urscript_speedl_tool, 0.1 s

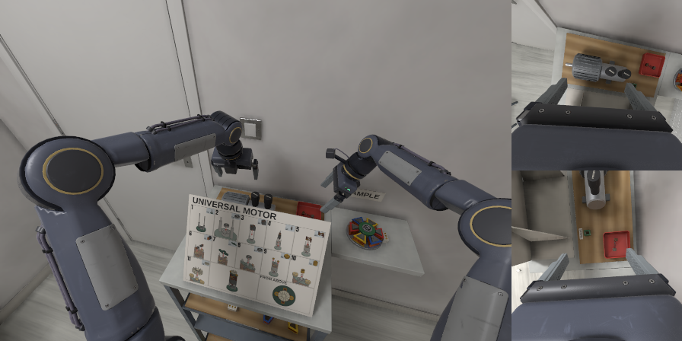R 233 536 506, -41 91 9, 24 1 97, 110. L -59 472 545, 8 94 33, 99 -3 -16, 110. Base. Camera 748, 0 64 77, 100 0 0

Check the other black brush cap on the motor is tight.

speedl(in_tool([0.000, 0.000, 0.000, 0.00, 0.00, 0.00]), a=5) # right
rq_move(1) # right
speedl(in_tool([0.000, 0.000, 0.000, 0.00, 0.00, 0.00]), a=5) # left
rq_move(0) # left
set_base([0.000, 0.000, 0.00])
